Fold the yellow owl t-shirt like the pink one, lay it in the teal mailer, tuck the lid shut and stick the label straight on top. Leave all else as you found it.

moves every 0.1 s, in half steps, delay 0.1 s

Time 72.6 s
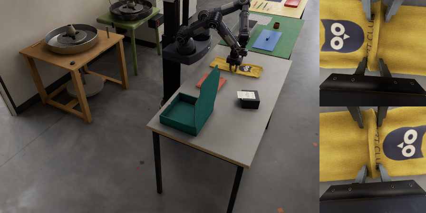C540 R637805714509598515587500450028e584687691 L652805738492599485413500550029e666704812

hold
R497502501500500500494 L499504502500500500494
hold
R497502501500500500494 L497504501500500500493
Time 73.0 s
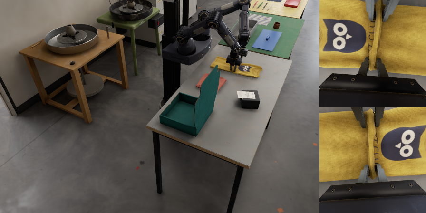C540 R637805714509598515587500450022e584687691 L652805739492598485413500550023e666704812

hold
hold
R497502501500500500494 L498504504500500500494
hold
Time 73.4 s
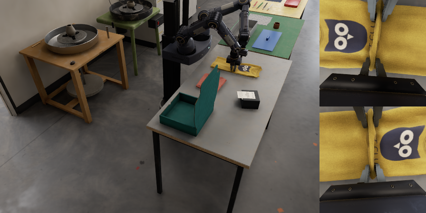C540 R637805714509598515587500450011e584687691 L652805738492598485413500550012e666704812

hold
R497502501500500500494 L499506502500500500494
R497502501500500500494 L499506502502500501494
hold
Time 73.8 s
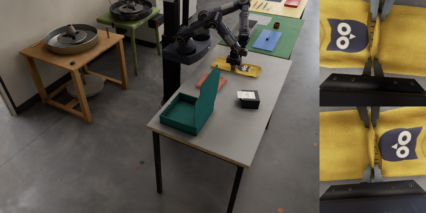C540 R637805714509598515587500450007e584687691 L652805738492598484413501550007e666704812

hold
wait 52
R500498500 L499502502
R500496500 L499498502498500499500
R501490498498500499500 L500492500
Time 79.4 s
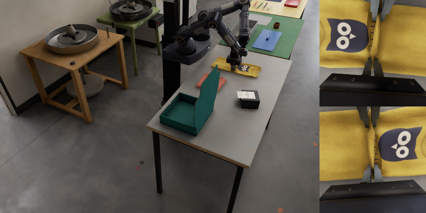C540 R637805714509598515587500450007e584687691 L652805739491599485413500550007e666704812

R501482498 L500484500499500497500
R503474499499500497500 L504476497499500497500
R505470498497500496500 L505470496497500496500
R506464497497500496500 L507464495497500496500
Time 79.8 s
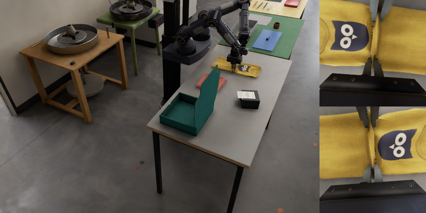C540 R638801713510598514587498450007e582685691 L653802738493598484413502550007e665702813

R509458496497500496500 L509458496498500495500
R511454492497500494500 L512454495497500494500
R514452491497500494500 L514452491495500493500
R515452492497500494500 L515452490497500494500
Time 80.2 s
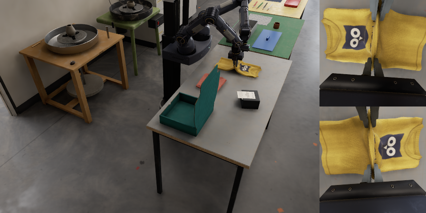C540 R640792712514598512586494450007e578680693 L655793737497598482414506550007e663697815

R518452492495500493500 L517452489497500494500e494486511
R519452490495500493500 L519452490495500493500
R520454488495500493500 L521454491495500493500
R521454486496500491500 L520454488497500494500
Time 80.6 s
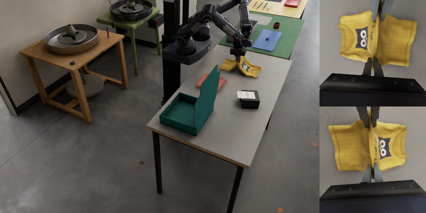C540 R644784710518598509586489450007e574675695 L659784735501598479414511550007e661692817

R521454486498500492500 L521454486497500494500
R524456485497500494500 L524456485495500493500
R525458486495500493500 L524458485495500493500
R525460486495500493500 L526460485496500491500
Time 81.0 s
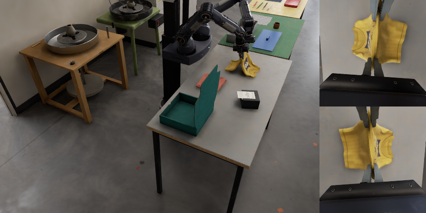C540 R649773707523597507585483451007e571673695 L665774731506597476415518549007e659689819

R526460485496500491500 L526460485496500491500
R527462483496500491500 L527462483495500493500
R530462482495500493500 L530462482495500493500
R533464481495500493500 L532464483495498493500
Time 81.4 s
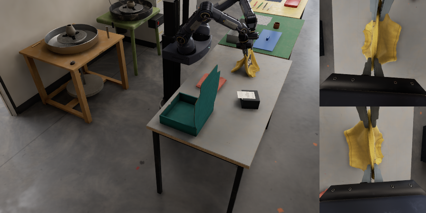C540 R655765703529596504584476451007e569672696 L671766728511596473416524549007e657687818

R533464481495500493500 L533466481496500491500
R531468480495500493500 L531468480496500491500
R530470482496500491500 L530470482497500494500e505508491
R526474485497500494500 L526474485497500494500
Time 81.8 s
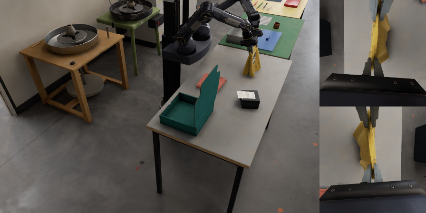C540 R663759699534594500583471452007e570672697 L678759724517594470417530548007e656686817

R525478486497500494500 L525478486497500494500
R520482488 L520482488
R514486491497500496500 L514488491497500496500
R510490494 L510492494
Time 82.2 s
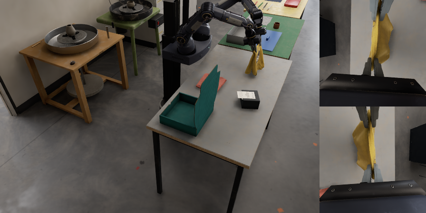C540 R668754696537593499582467453007e572673697 L683755721519593469418533547007e657687815

R506494497499500497500 L505494498
Re502508492
hold
hold
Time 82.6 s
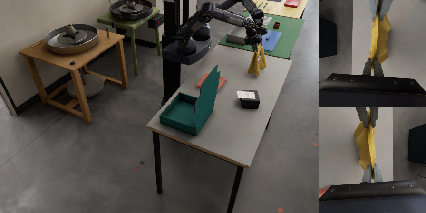C540 R669754695538593499581466453007e572673696 L684754720520593468419534547007e657687815

hold
hold
hold
R498498504 L498498499
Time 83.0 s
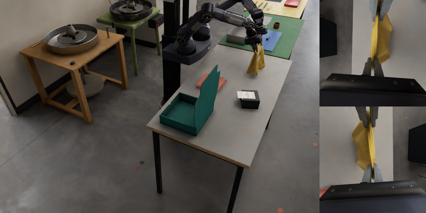C540 R669754695538592499581466453007e572674696 L684754720520593468419534547007e657687815

hold
hold
hold
hold
